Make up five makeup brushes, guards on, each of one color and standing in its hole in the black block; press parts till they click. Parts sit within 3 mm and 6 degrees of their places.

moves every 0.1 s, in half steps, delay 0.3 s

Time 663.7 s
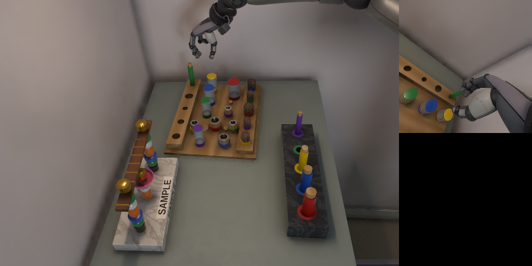C543 R490629473500600499411500545027t512519605i520559605m505559605r492534555e588586457

R477536524501516502500
R490524510
hold
hold
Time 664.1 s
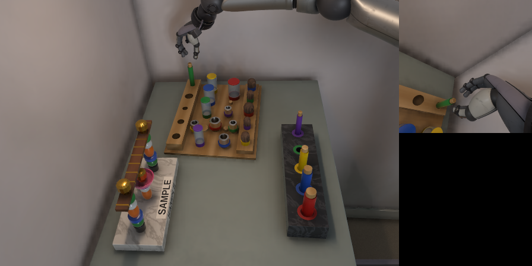C543 R480634483500600499421500561027t512519605i520559605m505559605r492534555e572587447

R502500499502500499500
hold
hold
R504500498
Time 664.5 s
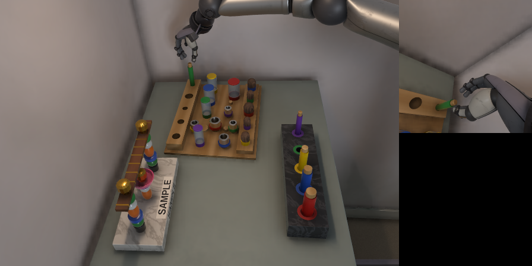C543 R479637484499600499422500563027t512519605i520559605m505559605r492534555e569589445

R504508495
R505518497500498500500
R505528497
R504534498
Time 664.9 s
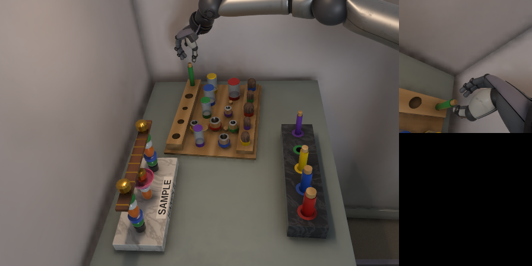C543 R479637484500600500422500563027t512519605i520559605m505559605r492534555e569589445

R503538496
R501538497t501505500i500496500m500496500
R501530497t501506500i500495500m500490500
R501518497i500495500m500495500
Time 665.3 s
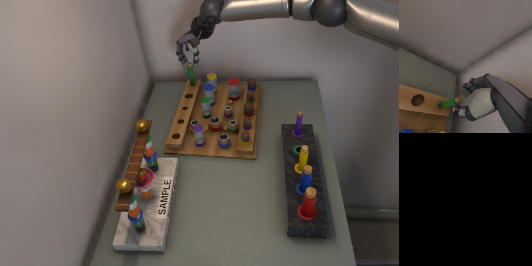C543 R480642484500600500422500562027t512519605i520559605m505559605r492534555e569590446

Rt500505500i500495500m500495500
Rt500504500i500495500m500497500
Rt500502500i500499500m500498500
Rt500506498i500497499m500497499r500500499
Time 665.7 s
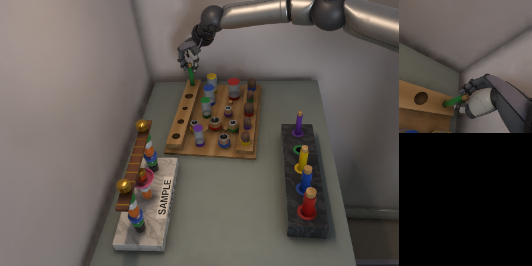C543 R480647484500600500422500562016t513525605i520554605m505552605r492534555e569592445

Rt501511496i499496498m499495497r500500497
R502496499
R504482498t500510497i499495499m500494498
R504464495t500506499i500497500m500496499r500500498e508490507
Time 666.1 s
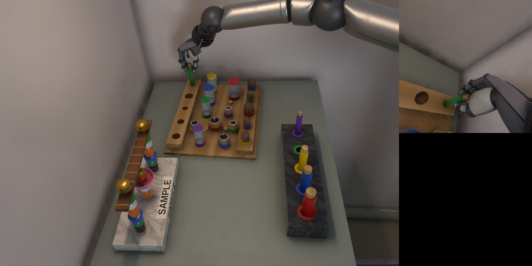C543 R480647484500600500422500562011t513528604i520551605m506551605r492534555e569593445

R508436489502496499500i500497499r500500498e518480513
R515414481502490499500t500506498r500500498
R530398463500480500500r500500498
R546394446500470500500
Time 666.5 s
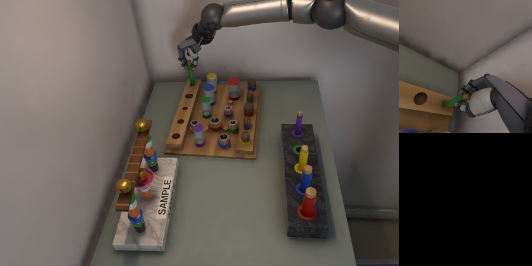C543 R480644484500600500422500562010t513528604i520550605m505550605r492534552e569592446

R560408429500462500500r500501498
R567426418500456500500t500508498i499497499m500495498
R571448412500454500500t500509497i499496499r500501498
R572464409499452498500t500510497m500494498
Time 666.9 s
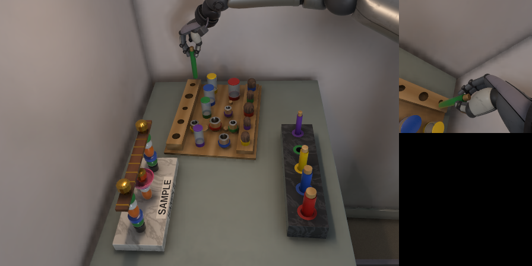C543 R484629478500600500415500553010t513528604i520550605m505550605r492534550e577586450

R572478409499452498500r500501499
R572486409499450498500
R572494409499450498500r500501499
R572500409499450498500
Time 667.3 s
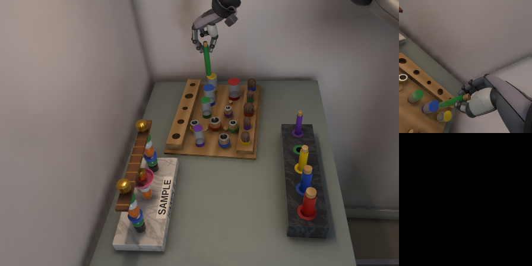C543 R495621465500600501405500530009t513528604i520550605m505550605r492535548e591585457

R572506409499452498500
R573508411497452499500
R571512412499452498500
R571512412499450498500
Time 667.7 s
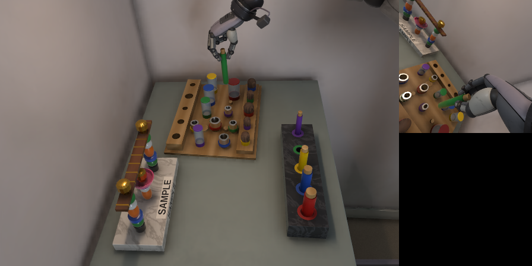C543 R507620451500600501400500503009t513528604i520550605m505550605r492536547e601588461

R570514410500450500500
R570514410498450501500
R570516410498452501500
R571518412499452498500
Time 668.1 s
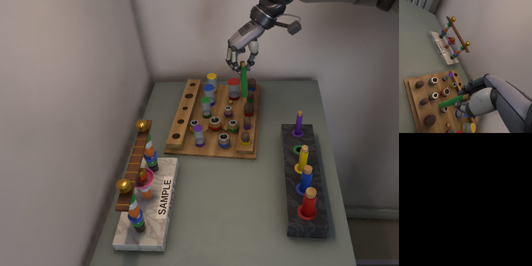C543 R518621437500600501403500476009t513528604i520550605m505550605r492536547e609592462

R571520412499452498500
R571522412499452498500
R570524410499452498500
R569528413499452498500t499508498m500494497
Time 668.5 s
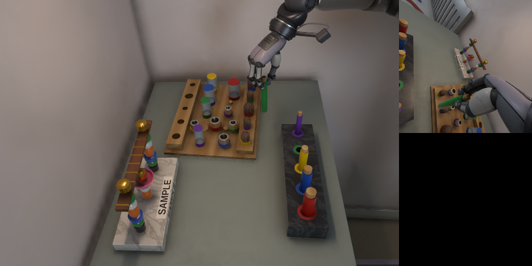C543 R529624423499600500413500451009t513528604i520550605m505550605r492536547e615596462

R562532421499456498500t499507498i500497499m500495497
R554536432500462500500t499506498i500498499
R539536450500474500500m500496498
R525532466500484500500r500500501
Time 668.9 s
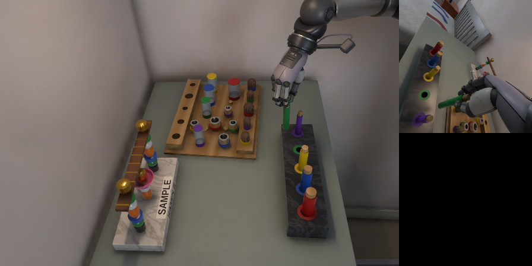C543 R541628409500600500429500430009t513528604i520550605m505550605r492536547e618598462

R513522482
hold
hold
hold
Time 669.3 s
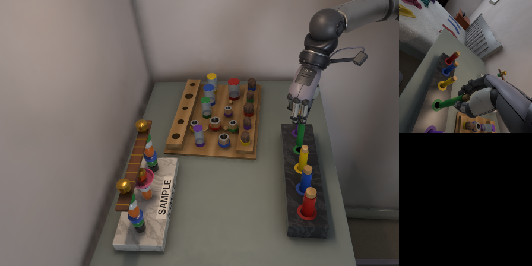C543 R547634401500600500440500420010t512528604i520550604m506550605r492536547e619599462

Rt500507498m499495498
Rt500508498r500500499
R497500499
R497506499
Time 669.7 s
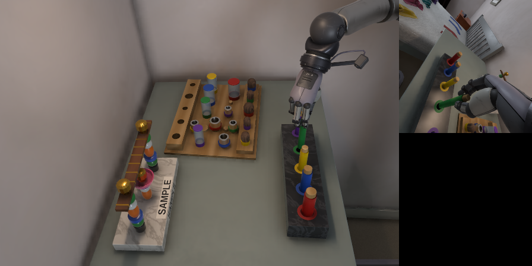C543 R547635400500600500440500420010t512528604i520550604m506550605r492536547e620599462

R497510499501498502500
R498512501
R498512501
R499514498
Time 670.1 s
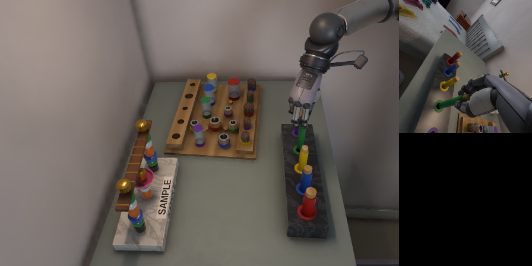C543 R547636400500600500440500420009t513528604i520550605m505550605r492536547e619599462

R499514498
R501514497
R501512497
R499512498
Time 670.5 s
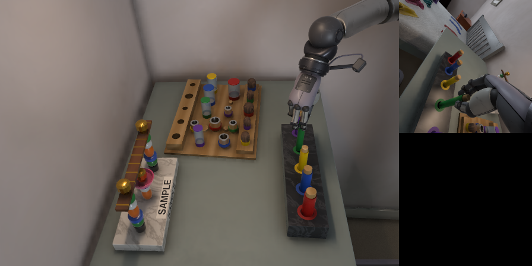C543 R547638401499600501441500419009t513528604i520550605m505550605r492536547e620600462

R499512498
R499514498
R499514498
R501514497
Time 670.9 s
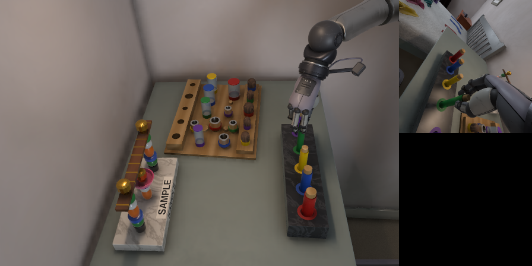C543 R547640401499600501441500419009t513528604i520550605m505550605r492536547e620600462

R499512498
R501512497
R499512498
R499514498
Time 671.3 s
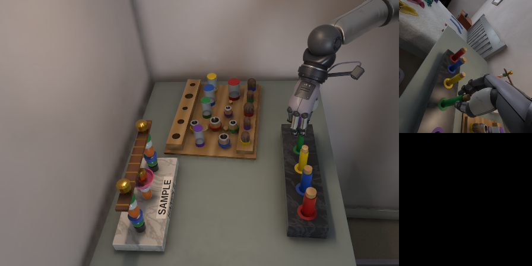C543 R547642401499600501441500419009t513528604i520550605m505550605r492536547e620600462

R499514498
R499512498
R501510497
Ri499497500m500494498
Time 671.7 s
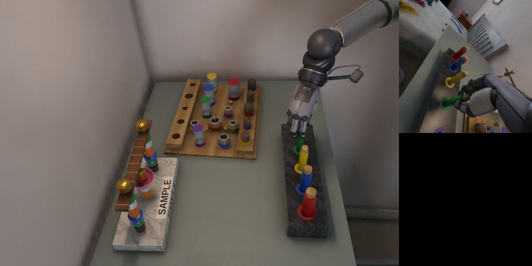C543 R547645401499600501441500419009t513528604i520550605m505550605r492536547e620600462

hold
Ri499497499m500494497
Rt500509497m500493497
Rt500510497i499497499
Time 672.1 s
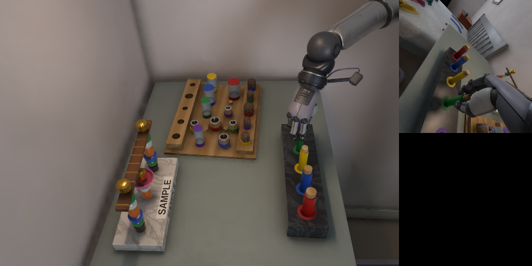C543 R547646401499600501441500419009t513528604i520550605m505550605r492536547e620600462

Rt500507498m500495498
Rt500502499i500499500m500498499
Rt500499500i500501500m500501500
Rt500498500i500502500m500502500
Rt500497500i500504500m500504500
Rt500496500i500505500m500504500
Rt500495500i500506500m500506500r500499504
